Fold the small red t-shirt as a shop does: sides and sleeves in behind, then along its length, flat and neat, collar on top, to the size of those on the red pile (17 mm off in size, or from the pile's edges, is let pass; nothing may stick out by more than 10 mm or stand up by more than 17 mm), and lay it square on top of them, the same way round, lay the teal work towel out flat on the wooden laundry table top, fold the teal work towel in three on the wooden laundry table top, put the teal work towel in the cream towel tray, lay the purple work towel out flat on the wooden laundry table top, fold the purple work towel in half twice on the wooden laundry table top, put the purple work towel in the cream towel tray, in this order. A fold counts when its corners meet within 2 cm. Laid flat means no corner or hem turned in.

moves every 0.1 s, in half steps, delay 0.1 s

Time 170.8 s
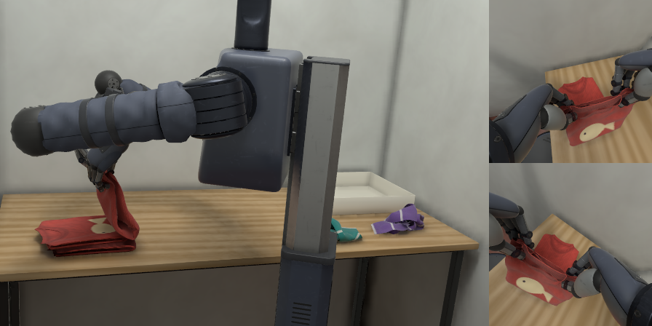C514 R411604630536593494414531459002t516533626i520551626m504550625r487548622l472549609e478580681 L423604604506586551586469541001t517455624i522436629m504442628r488442621l472425609e409559519

R527482514496500507500 L529482516496498505500
R527480516496498505500 L529482516496498505500
R527480516496498505500 L527480516496498507500
R523480515496498505500 L525480515496500507500
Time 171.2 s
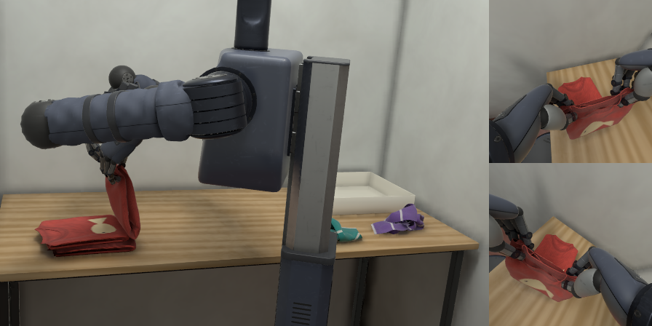C514 R416600633531595492413525457002t516533626i520551626m504550625r487548622l472549609e486578686 L429600607501587549587475543001t517455624i522436629m504442628r488442621l472425609e411557528

R520480512496498505500 L522480512
R516480511 L518480511499498502500
R512482508 L514482508499498502500
R509484506500498500500 L509486506
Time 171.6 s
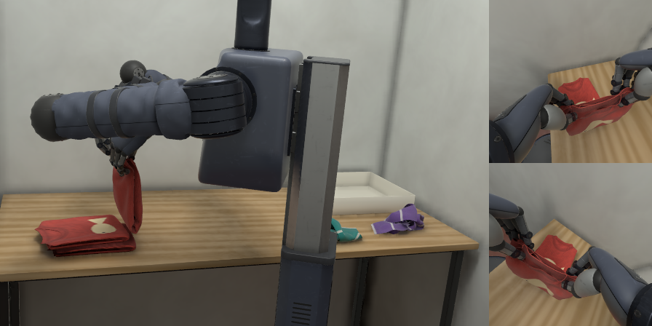C514 R420596635528595491413522456002t516533626i520551626m504550625r487548622l472549609e491575689 L433596610498588548587478544001t517455624i522436629m504442628r488442621l472425609e412555534

R507488506499498502500 L507488506499500502500e503486513
R503492503 L505492504
R502494501 L504494501
R502496501
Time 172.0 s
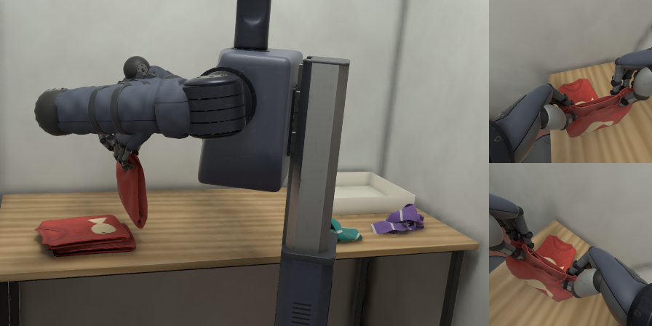C514 R421594636528596491413521455002t516533626i520551626m504550625r487548622l472549609e492574689 L435594611497588548587479544001t517455624i522436629m504442628r488442621l472425609e413554535

hold
hold
L500500500
hold
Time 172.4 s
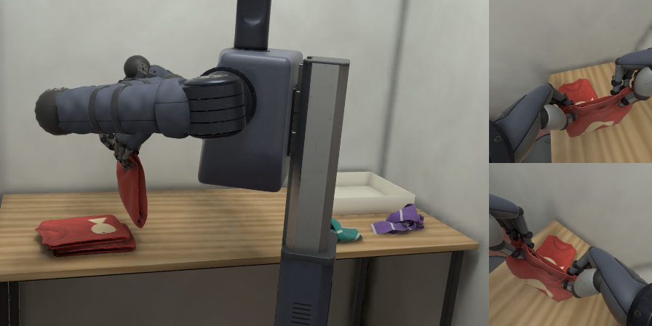C514 R422593636528596491413521455002t516533626i520551626m504550625r487548622l472549609e492574690 L435593611497588548587479544001t517455624i522436629m504442628r488442621l472425609e413554536

hold
hold
hold
R499500498
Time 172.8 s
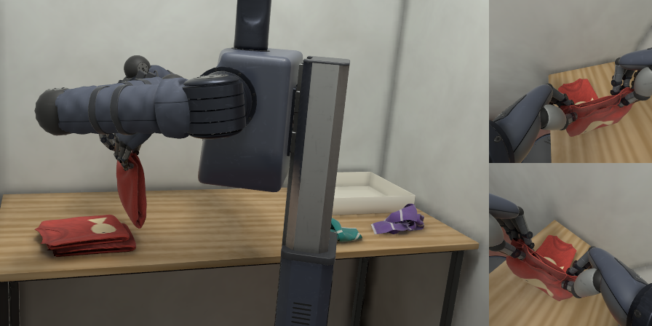C514 R422594636528596491413521455002t516533626i520551626m504550625r487548622l472549609e492574690 L435594611497588548587479544001t517455624i522436629m504442628r488442621l472425609e413554536

R499502498 L499502498
R497504497 L495502495
R495504495499502502500 L493504494
R492506492 L491506494499502502500
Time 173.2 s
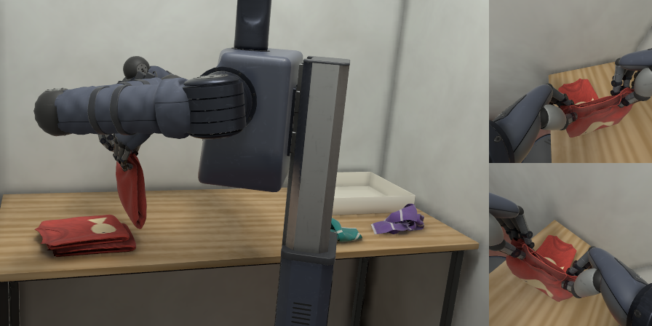C514 R421594636528596491413521455002t516533626i520551626m504550625r487548622l472549609e491574689 L434594610497588548587479544001t517455624i522436629m504442628r488442621l472425609e412554535

R492508492499502502500 L492508492
R490512491499502502500 L488510491498502501500
R488516492 L488514491
R488520492500502500500 L488520492
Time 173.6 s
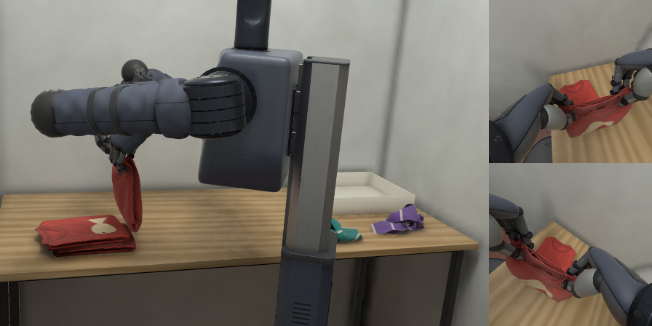C514 R419597634526596490412519457002t516533626i520551626m504550625r487548622l472549609e490576688 L432596608497588547588480543001t517455624i522436629m504442628r488442621l472425609e411554532

R488522492501502498500 L486522492502500499500
R486522492501500496500 L484522491
R482518491503498497500 L484520489501500496500
R478516488504500495500 L480518488502500494500
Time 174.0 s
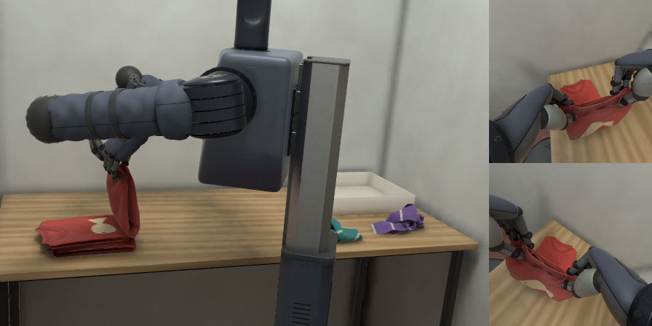C514 R416601633528595490412521457002t516533626i520551626m504550625r487548622l472549609e488578686 L429601607498588548588479543001t517455624i522436629m504442628r488442621l472425609e411556528

R475512487504500493500 L476514487504500493500
R473510486504500493500 L473510486504500493500
R473510486504500493500 L471510486504500493500e492502461
R473510486504500495500 L473512486504500493500e493500463
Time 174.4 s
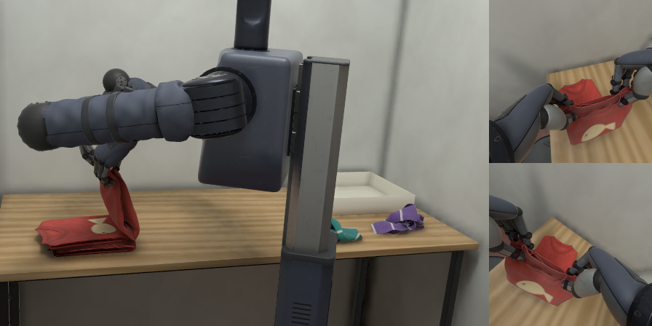C514 R410604630534594493414528458002t516533626i520551626m504550625r487548622l472549609e478581681 L423604604503586550587473542001t517455624i522436629m504442628r488442621l472425609e409559519

R475512487504500495500 L473512486504500493500
R476514487504500493500 L475512487504500493500
R475514487504500493500 L476514487504500493500
R476516487504500495500 L476516487504500495500
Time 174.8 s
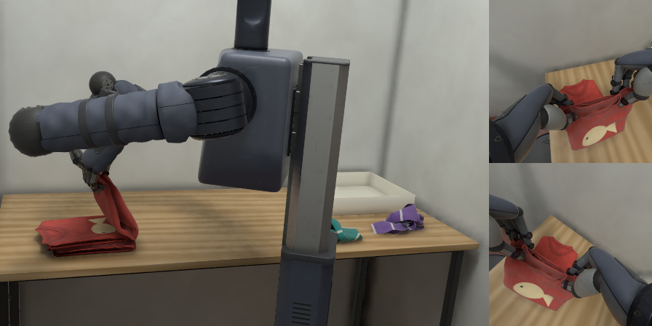C514 R405607628538592495415533459002t516533626i520551626m504550625r487548622l472549609e473582678 L418606602507585552585467541001t517455624i522436629m504442628r488442621l472425609e408559514

R476516487504500495500 L476516487502500494500
R478518488504500495500 L476518487502500492500
R478518490504500495500 L478518490504500493500
R478520490504500493500 L476518487504500495500
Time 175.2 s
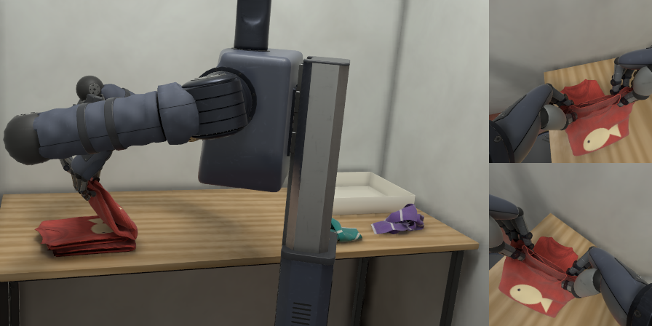C514 R400611625543590498417538460002t516533626i520551626m504550625r487548622l472549609e465582672 L412611599512583554583462540001t517455624i522436628m504442628r488442621l472425609e409562506

R478520488504500493500 L478518488504500495500
R478520488504500495500 L478520488504500493500
R480520490504500495500 L480522490504500493500
R482520491504500495500 L480522490504500493500
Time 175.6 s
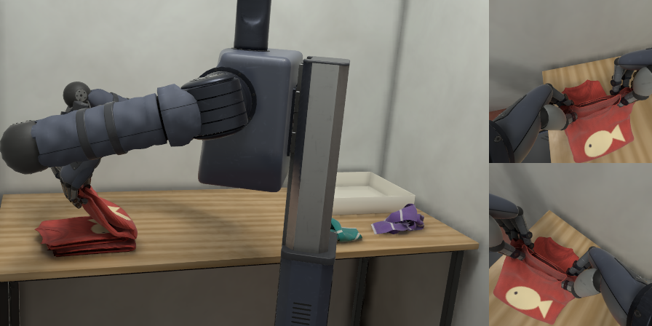C514 R395615623547588500419543461002t516533626i520551626m504550625r487548622l472549609e460583667 L408615597516581557581457539001t517455624i522436628m504442628r488442621l472425609e410565500

R482522491504500493500 L482522491504500493500e503504482
R482522491502500492500 L482522491502500492500
R482524491502500494500 L482522491502500494500
R482524491504500495500 L484524489504498493500
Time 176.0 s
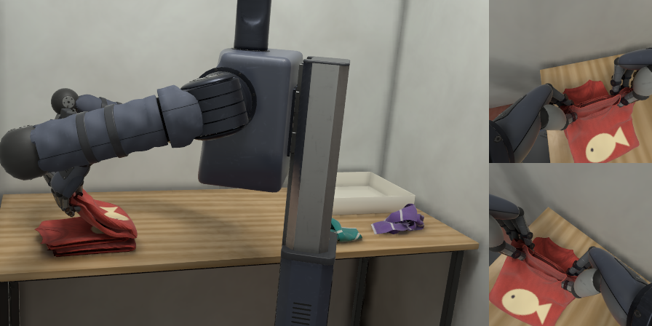C514 R392619621552586502421548461002t516533626i520551626m504550625r487548622l472549609e456583664 L404619595520579558579452538001t517455624i522436628m504442628r488442621l472425609e410566497

R484524491504500493500 L484526491504500493500
R484524491504500493500 L484526491504500493500
R486526492504500493500 L484526491504500493500
R486526492504500495500 L486526492504500493500
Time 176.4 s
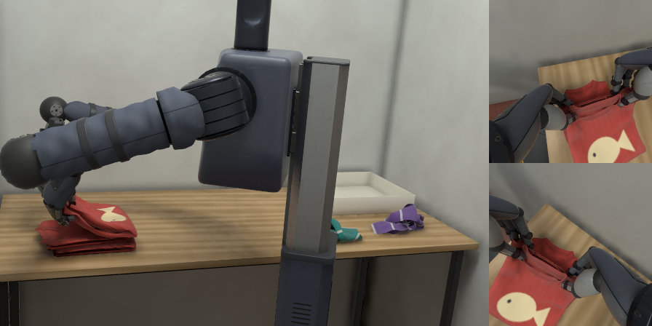C514 R388626619557582504425554463002t516533626i520550626m504550625r487548622l472549609e451583657 L401626593525576561576446537001t517455624i522436628m504442628r488442621l472425609e412569493

R486526492504500493500 L488526492504500493500
R488526492504500493500 L488526492504500493500
R489526495504500493500 L488526492504500493500
R491524495504500493500 L489524495505498491500
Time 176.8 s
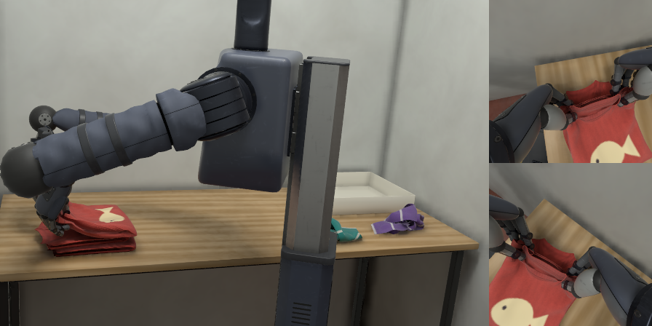C514 R386631618561579506427558464002t516533626i520550626m504550625r487548622l472549609e448582653 L398631592529573562573441535001t517455624i522436628m504442628r488442621l472425609e413572492

R491522495504500493500 L491520495504498493500
R493518496504500493500 L493518496504500495500
R495514496504500495500 L495516496502500494500e501500498
R497512497503500497500 L497512497502500494500
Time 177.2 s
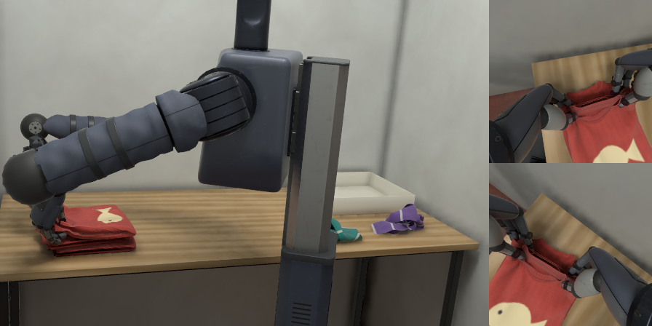C514 R384635617565575508431564466002t516533626i520550626m504550625r487548622l472549609e444581647 L397635591532569565570437534001t517455624i522436628m504442628r488442621l472425609e414574490

R496510499503500497500 L496508499
R496506499 L498508499501500498500
R499504498
R500502500 L500502500r500500501
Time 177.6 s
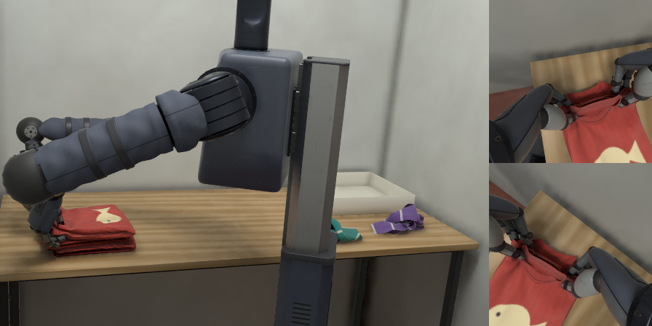C514 R383637617567574509432565467002t516533626i520550626m504550625r487548622l472549609e442580644 L396637591534568565568435533001t517455624i522436628m504442628r488443621l472425609e414574490

hold
Lr499499501
hold
Lt498497498r499498501
Lt498503499r500497500
Lt498503499
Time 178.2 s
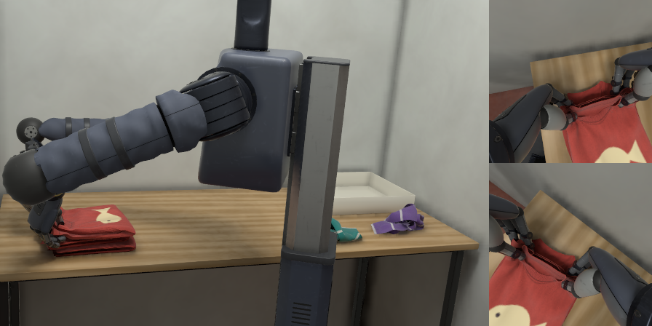C514 R383637617567574509432565467002t516533626i520550626m504550625r487548622l472549609e442581644 L396637591534568565568435533002t517457624i522437628m504443627r487443622l472425609e414574490

Lt497505500r501496500
Lt496507500i499503499
Lt496507500
Lt496508500i500502499r500498501
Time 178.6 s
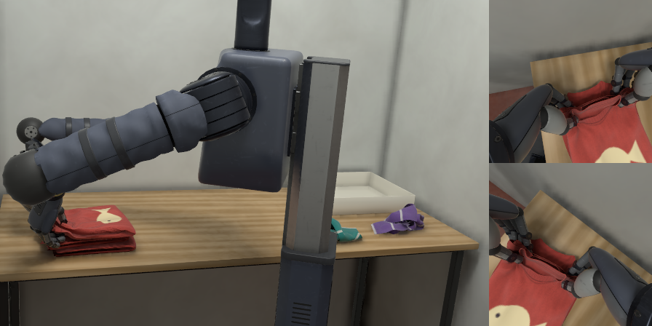C514 R383637617567574509432565467002t516533626i520550626m504550625r487548622l472549609e442581644 L396637591534568565568435533006t515466624i521441627m504449625r488442621l472425609e414574490

Lt497509500i500502499r499500501
Lt497509500i500503499r499502501
Lt498507500i500503499r499503500
hold
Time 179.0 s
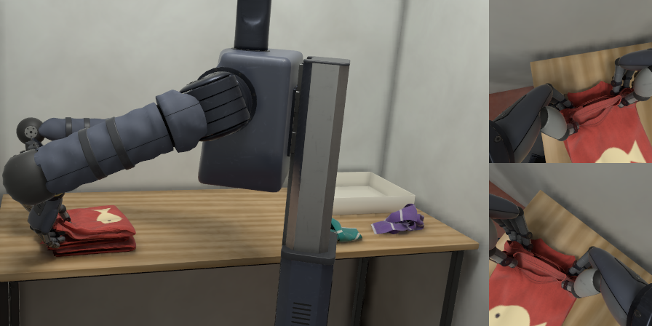C514 R383637617567574509432565467002t516533626i520550626m504550625r487548622l472549609e442581644 L396637591534568565568435533013t512476624i521443626m505452623r487442622l472425609e414574490

hold
Lr500499500
Rt498509497
Rt497494500
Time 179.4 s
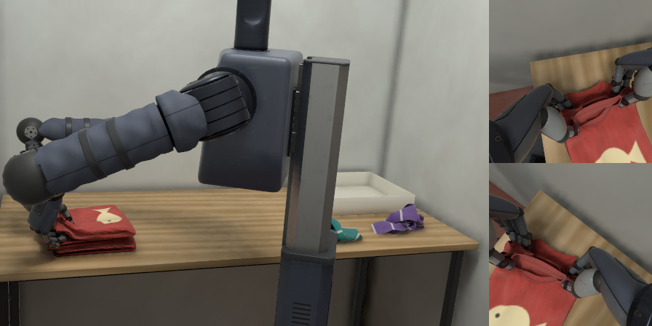C514 R383637617567574509432565467002t516533626i520550626m504550625r487548622l472549609e442581644 L396637591534568565568435533016t511479624i521445626m505452623r487444622l472425609e414574490

Rt497492500 Lr501497500
Rt497492500 Lr501496500
Rt497492499
Rt498492499 Lr500496501
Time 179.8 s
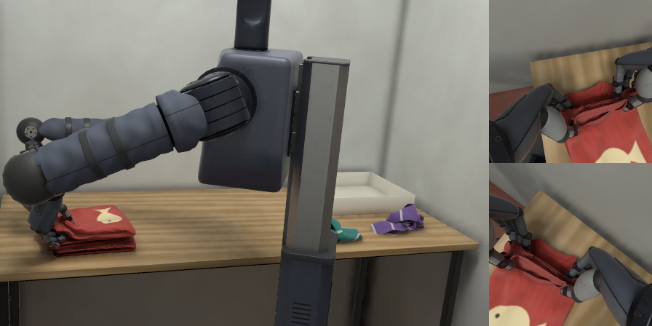C514 R383637617567574509432565467008t513520626i520541622m504546623r487547622l472549609e442581644 L396637591534568565568435533016t511479624i521445626m505452623r488442621l472425609e414574490

Rt498492499 Lr499497501
Rt499494499
Lr498499501
Lr499501501
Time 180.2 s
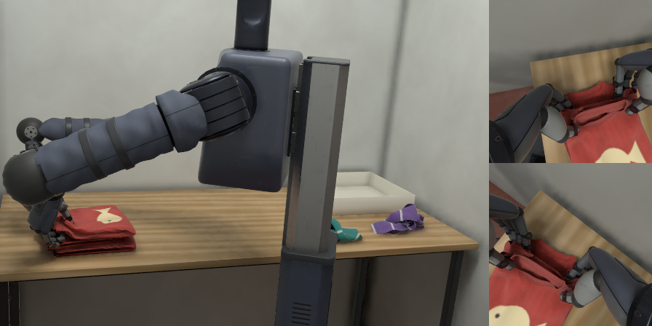C514 R383637617567574509432565467015t511512624i520539621m504545623r487547622l472549609e442581644 L396637591534568565568435533016t511479624i521445626m505452623r487441622l472425609e414574490

Lr499502500
Lr500503500
Lr501501500
Lr501499500
hold
R498500499 L499500498r500497500
R495500496499500502500 L495502496499500502500r500497500
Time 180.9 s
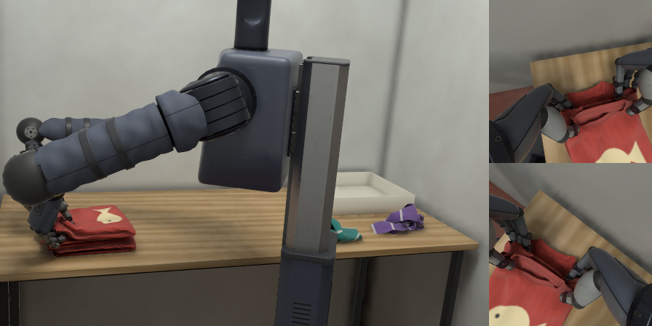C514 R383637617567574509432565467015t511511624i520539621m504545623r487547622l472549609e442581644 L396637591534568565568435533016t511479624i521445626m505452623r488443622l472425609e414574490

R491502495499500504500 L491502495499500504500r500497500
R487502494496500505500 L487502494498500506500
R487500494496500507500 L485502494496500507500r500497501
R486500492495500509500 L485500494495500509500
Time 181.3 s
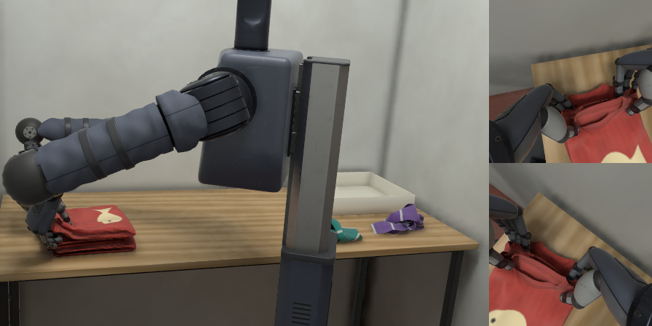C514 R381637616564576508430563466015t511511624i520539621m504545623r487547622l472549609e442580643 L394637590532570564570437534016t511479624i521445626m505452623r488443621l472425609e414574490

R488500492495500509500 L487500494495500509500r499499501
R488498492495500509500 L488500492495500509500r499500501
R487498494495500509500 L487500494498500508500r499501501
R487500494495500509500 L487500494498500508500
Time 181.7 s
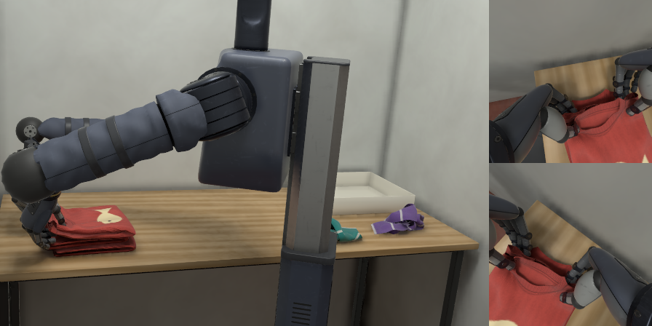C514 R378637614560580506426557464015t511511624i520539621m504545623r487547622l472549609e442581643 L391637588527574562573442536016t511480624i521445626m505452623r487443621l472425609e414573490

R487500494496500507500 L487500494495500509500
R489500495496500507500 L487498494495500509500r500499501
R489498495495500509500 L489496495495500509500r501499500
R489498495495500509500 L489496493495500509500
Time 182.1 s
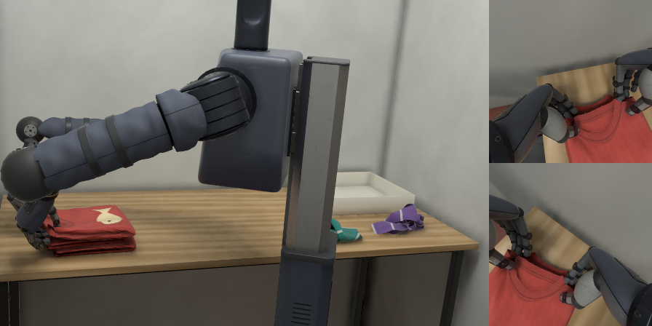C514 R375637613555584503423552462015t511511624i520539621m504545623r487547622l472549609e443581643 L388637587523577560577448537016t511480624i521445626m505452623r487443622l472425609e414573490

R489496495495500509500 L489496495495500509500
R489496493495500509500 L489496495495500509500
R491496495497500510500 L491496495496500507500
R491494495498500508500 L491496495496500507500
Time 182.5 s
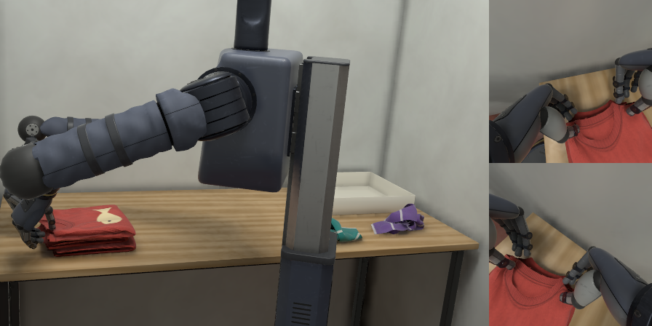C514 R372637611548588500419544461015t511511624i520539621m504545623r487547622l472549609e444582645 L385637585517581557581456539016t511480624i521445626m505452623r488443622l472425609e413572490

R493492496496500507500 L493494496495500509500
R493488496495500509500 L495488496495500509500
R494484498495500509500 L496482499497500510500
R497476497495500509500 L494478498497500510500e494482500
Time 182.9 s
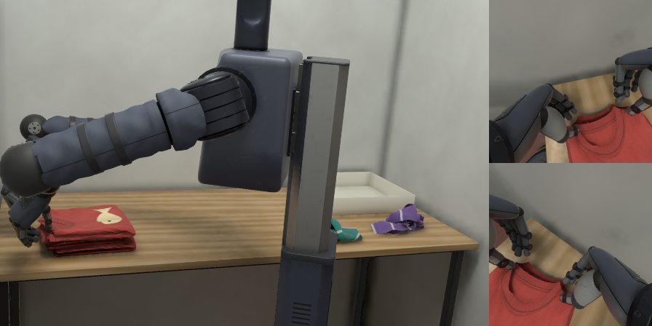C514 R370635611542591498417538459015t511511624i520539621m504545623r487547622l472549609e445583646 L383635585512583554583462540016t511480624i521445626m505452623r488443622l472425609e413570491

R499474498496500507500 L497474497496500507500
R498476499496500505500 L499476498496500505500
R498480499496500505500 L498480499496500505500
R498486499 L498486499
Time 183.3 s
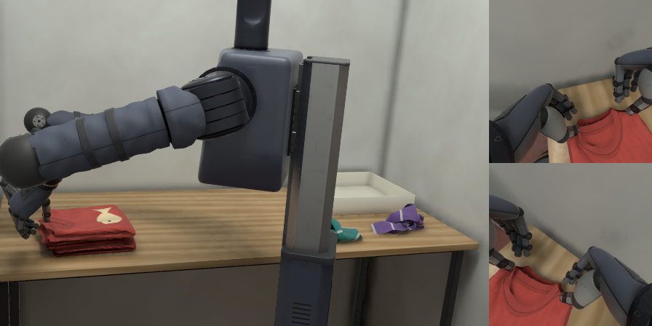C514 R370630610538592496415533459015t511511624i520539621m504545623r487547622l472549609e446583648 L382630584508585552585467541016t511480624i521445626m505452623r488443622l472425609e412567491

R500492500 L500490500499500502500
hold
R500498500499500502500 L500498500
hold
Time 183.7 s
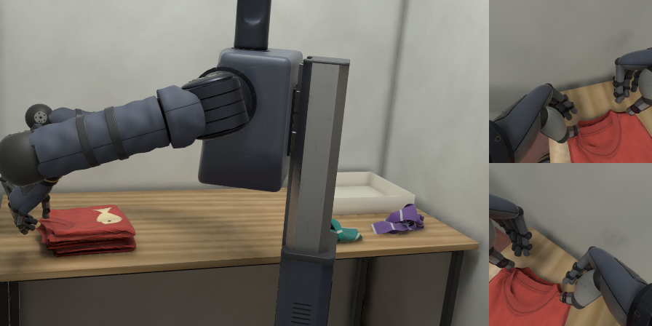C514 R369628610537593495415531458015t511511624i520539621m504545623r487547622l472549609e446583649 L382628584506585552586469541016t511480624i521445626m505452623r488443622l472425609e411566491

hold
R502498501t502511501i501505502m500508502r500506500l500504500 L500498500500502500500
R506496502500502500500t504513500i501527505m500525503r499521500l500523500 L502498501498504501500
R511494507499504502500t504502499i501539505m500528502r499530501l500530500 L504496501497506503500
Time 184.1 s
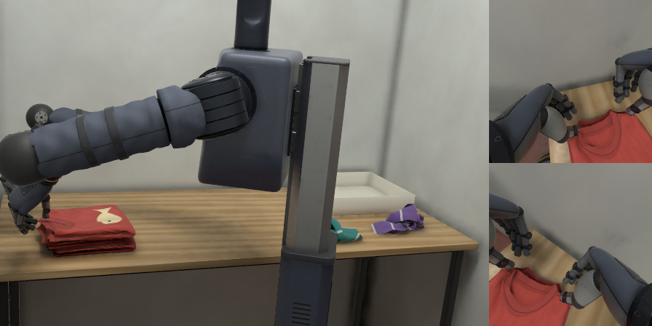C514 R369628610536593494414531458014t512517625i520541622m504550624r487551622l472551609e447583650 L382628584506585552586469541016t511480624i521445626m505452623r488443622l472425609e411566491

R515490512501504504500t502495499i500531503m500519500r500521500l501525500 L507494504497508503500
R521486516500504506500i500518500m500513500r501511499l501513499 L507490504495512503500
R524484517500504506500i500506499m500507500r501506499l501505499 L509488505495514505500
R531480523500506506500e532504544 L513486506492518506500
